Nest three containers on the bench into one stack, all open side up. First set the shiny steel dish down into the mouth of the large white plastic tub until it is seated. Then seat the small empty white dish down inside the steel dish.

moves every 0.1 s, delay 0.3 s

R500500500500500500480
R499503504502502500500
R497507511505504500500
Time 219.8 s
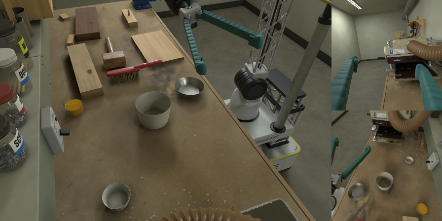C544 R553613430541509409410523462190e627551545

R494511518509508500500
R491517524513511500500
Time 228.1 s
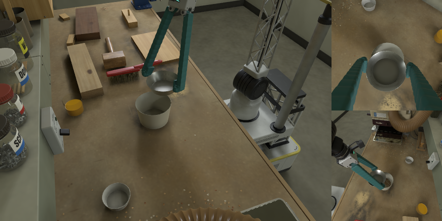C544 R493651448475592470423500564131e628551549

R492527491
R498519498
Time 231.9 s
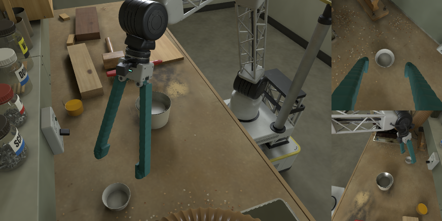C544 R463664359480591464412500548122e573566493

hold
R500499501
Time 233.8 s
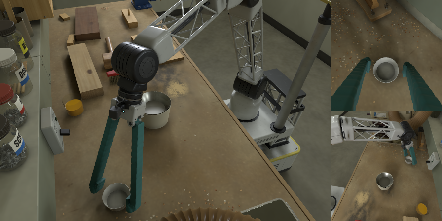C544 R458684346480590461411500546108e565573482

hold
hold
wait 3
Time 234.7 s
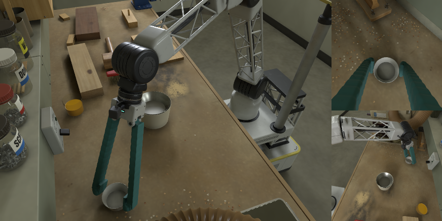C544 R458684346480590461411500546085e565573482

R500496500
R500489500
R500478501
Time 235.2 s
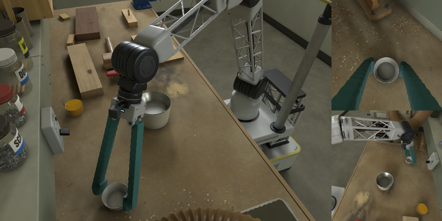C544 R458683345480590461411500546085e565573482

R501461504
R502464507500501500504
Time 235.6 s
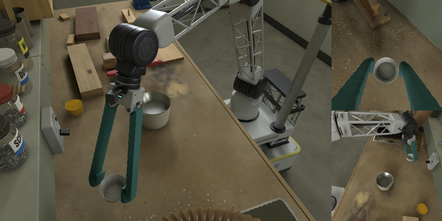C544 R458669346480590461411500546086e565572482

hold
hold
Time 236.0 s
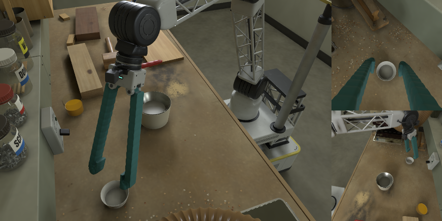C544 R459659350480590461412500547080e567570485

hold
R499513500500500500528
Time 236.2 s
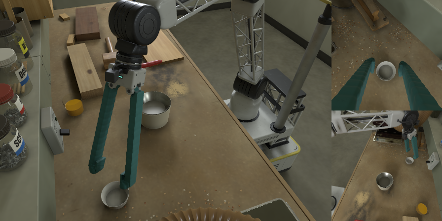C544 R459659349480590461412500547080e567570485

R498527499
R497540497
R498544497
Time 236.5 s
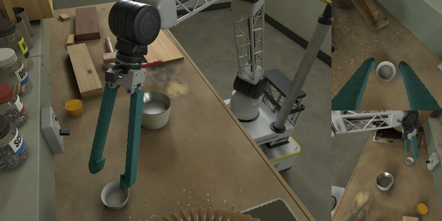C544 R459659349480590461412500547080e567570485

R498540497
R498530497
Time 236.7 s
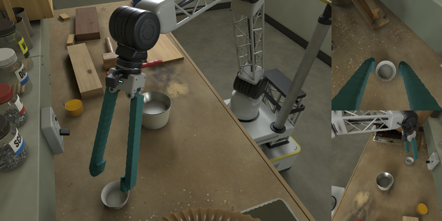C544 R459665349480590462412500547081e567571485

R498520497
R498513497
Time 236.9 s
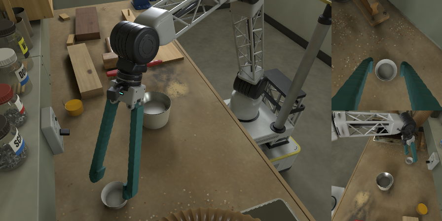C544 R458674348480590461412500547096e566571484

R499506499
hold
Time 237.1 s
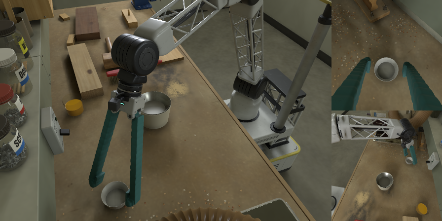C544 R458680348480590461412500547108e565572483

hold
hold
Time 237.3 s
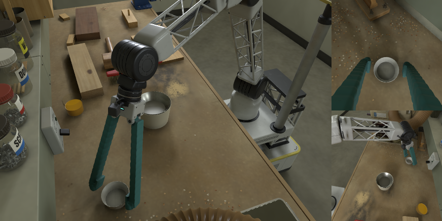C544 R457683347480590461412500547108e565572482

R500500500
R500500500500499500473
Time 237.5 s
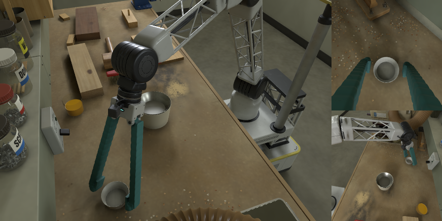C544 R457684347480590461412500547108e565572482

hold
hold
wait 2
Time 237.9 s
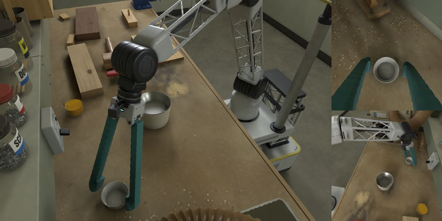C544 R457684347480590461411500546108e564573482

hold
hold
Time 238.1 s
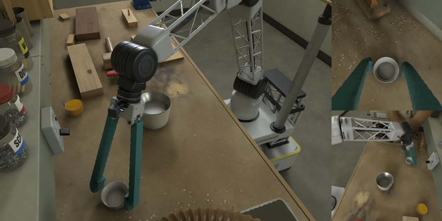C544 R457684347480590461411500546096e564573482

hold
R500496500500500500494
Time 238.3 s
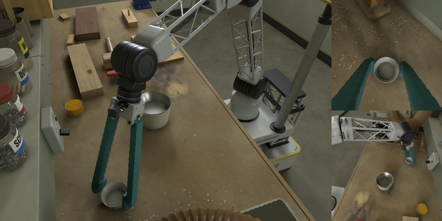C544 R457684347480590461411500546085e564573482

R500489500
R500478500
R500468501
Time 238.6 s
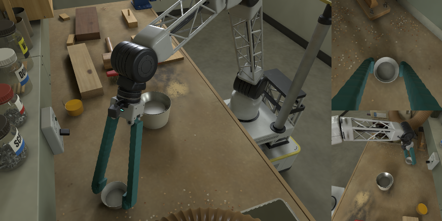C544 R457684347480590461411500546085e564573482

R500461502500501500500
R501460504
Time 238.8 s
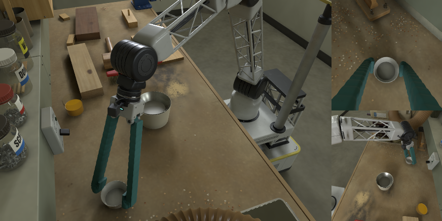C544 R457682347480590461411500546085e565572482

R502464507
R503472510500501500500
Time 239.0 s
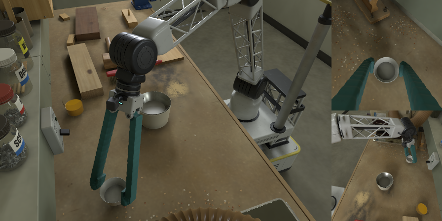C544 R457676347480590461411500546085e565572483

R503482509
R501491505
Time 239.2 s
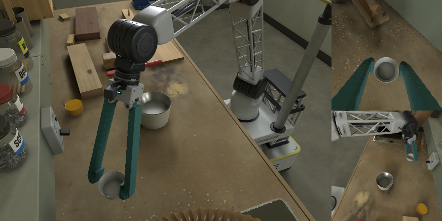C544 R457667348480590462412500547084e566572483

hold
hold
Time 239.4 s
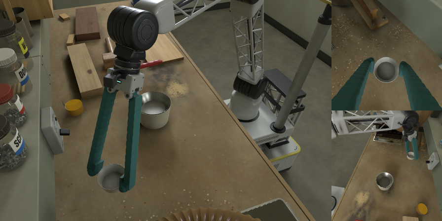C544 R458661350480590462412500548084e567571485

hold
R503492509
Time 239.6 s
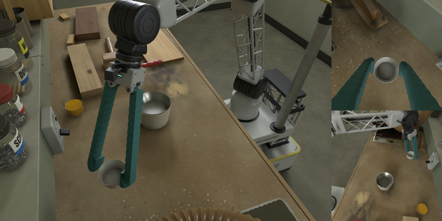C544 R458659351479590462412500548084e567570486

R506484520500501500500
R510479533500503500500
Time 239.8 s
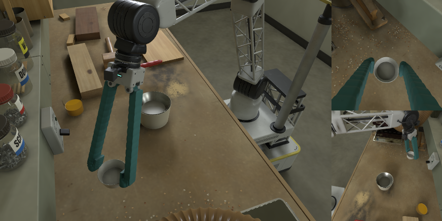C544 R458659351479590462412500548084e567570486

R512483542500503500500
R514487548501503500500
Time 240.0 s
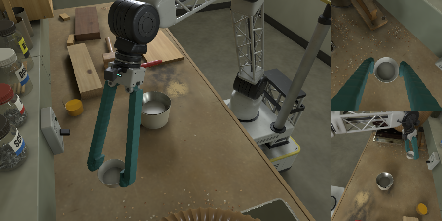C544 R458659352479590462412500548084e568570487

R514492549501504500500
R514498548502504499500
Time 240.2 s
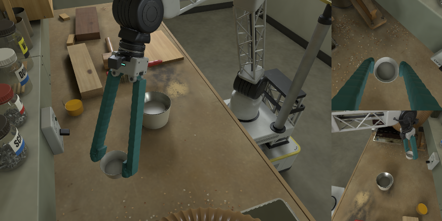C544 R460654358479590462413500550084e572567492

R514499550502504499500
R514499549502504499500
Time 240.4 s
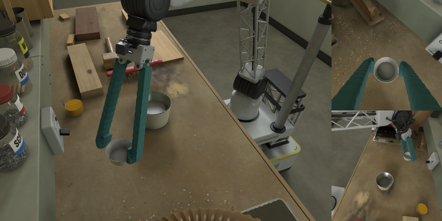C544 R463651368477589461414500551084e578562500

R514499549502504500500
R514500550502504500500
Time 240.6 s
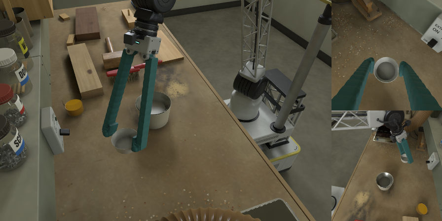C544 R466651378476589462416500554084e584559508

R515500550502505499500
R514500549502505499500
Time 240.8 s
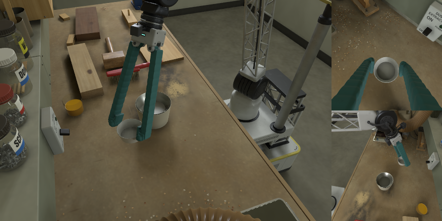C544 R469651388475589463417501556084e590556515

R514501547502505499500
R512502540502504500500
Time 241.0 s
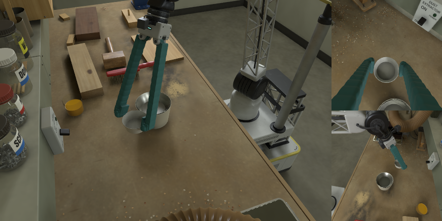C544 R472651399474589463419500558084e596554522

R509503531502503500500
R505502517502502499500
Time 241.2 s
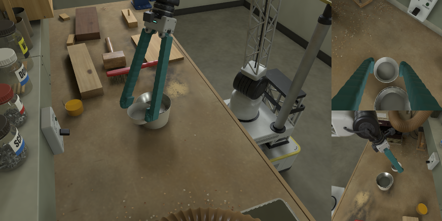C544 R475651409473589464421501561084e603553529

hold
hold
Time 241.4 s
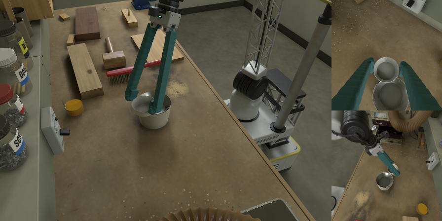C544 R478651418472589465423501563084e608552534

hold
hold
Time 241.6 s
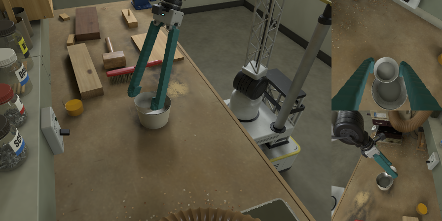C544 R479651422471590466424500564084e611552537

R504502513
R509505526
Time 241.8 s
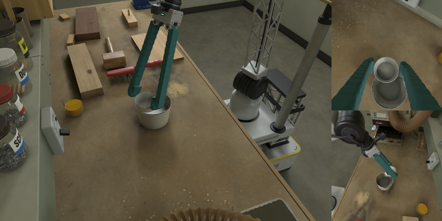C544 R479652422472590467424500565084e610552536

R512512535
R511522533
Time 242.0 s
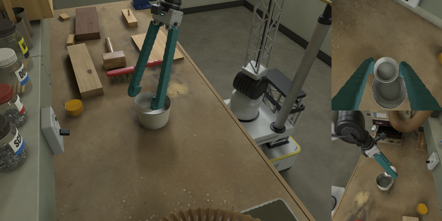C544 R479651422472590467424500565084e610552536

R507527524
R504525512
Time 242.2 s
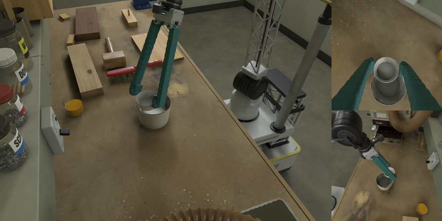C544 R481652427472590466424500564084e614551539

R502520504
R501513500501500500500
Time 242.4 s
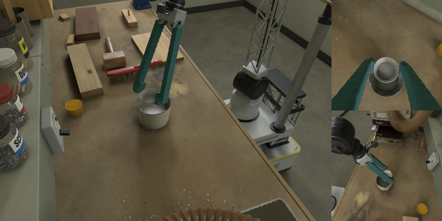C544 R483657434472590466423501564084e619551543

hold
R500502500
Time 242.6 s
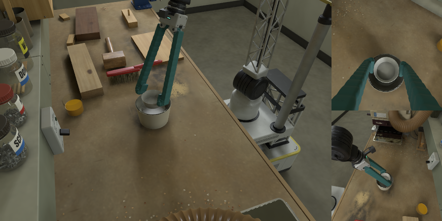C544 R484662437472590466424500565084e620551544

hold
hold
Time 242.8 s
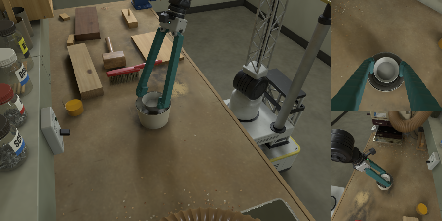C544 R484665437472590467424500565084e620551543

R500499500500500500510
R500500500500500500506
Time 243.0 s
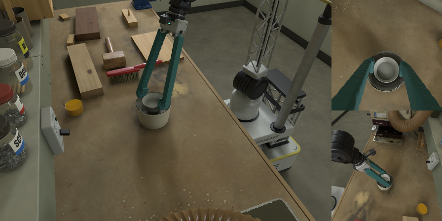C544 R484666437472590467424500565084e620551543

hold
hold
hold
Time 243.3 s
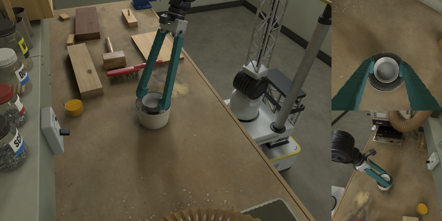C544 R484666437472590467424500565084e619551543

hold
hold
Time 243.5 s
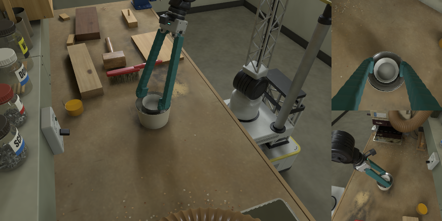C544 R484666437472590467424500565090e619551543

hold
hold
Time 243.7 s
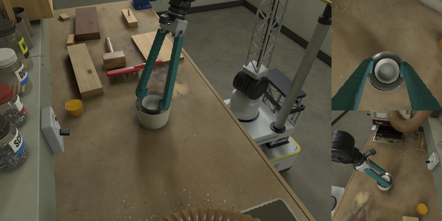C544 R484666437472590467424500565091e619551543

R501485502500500500540
R504470505500500500540
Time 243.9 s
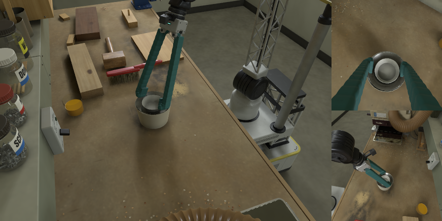C544 R484666437472590467424500565091e619551543

R510459511500500500540
R513457516500500500540
